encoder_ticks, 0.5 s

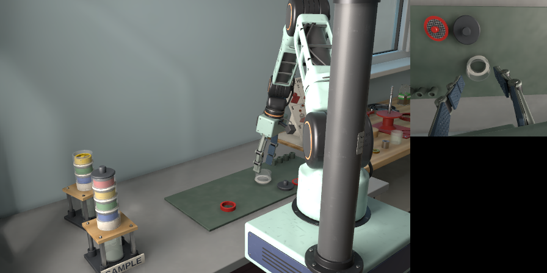R joints 38 51 3 85 10 37 -58, 540 -318 860, 18 5 -98, -26 97 0, 68. Torso joints 388. Base. Camera -412 620 1436, 76 -55 -34, -60 -80 -3
2479,2627,2084,3020,2157,2474,1387,68,388,0,0,2048

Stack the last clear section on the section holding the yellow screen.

2479,2649,2085,3020,2159,2452,1388,68,388,0,0,2048
